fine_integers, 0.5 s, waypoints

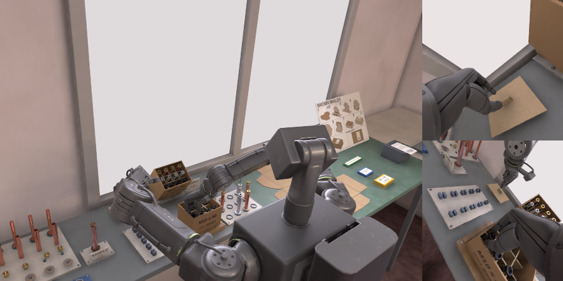R 482 -17 91, -11 1 -99, 92 38 -9, 4, tips 13 28 104, 14 49 106, 5 38 53, -9 36 47, -18 35 43. L 724 125 64, 10 0 -99, -99 -10 -10, 9, tips 13 -24 105, 13 -54 106, 6 -36 63, -8 -34 56, -18 -33 50. Base. Camera -349 621 952, 68 -57 -46, -61 -79 8
48187,-1724,9110,-16940,-25291,726,352,1316,2752,10446,1352,4930,10575,549,3797,5288,-891,3568,4735,-1840,3489,4309,72411,12528,6410,-22742,20625,-1109,851,1261,-2408,10461,1266,-5396,10561,565,-3643,6272,-821,-3395,5577,-1801,-3279,5050,0,0,0

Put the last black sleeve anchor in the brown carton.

48161,-1715,8986,-16940,-25296,739,1189,1316,2189,10433,1352,5371,10528,548,3796,5274,-909,3593,4728,-1787,3412,4374,72423,12523,6387,-22740,20624,-1101,853,1252,-2378,10487,1229,-5414,10583,562,-3646,6284,-899,-3401,5533,-1777,-3303,5080,-1,3,1
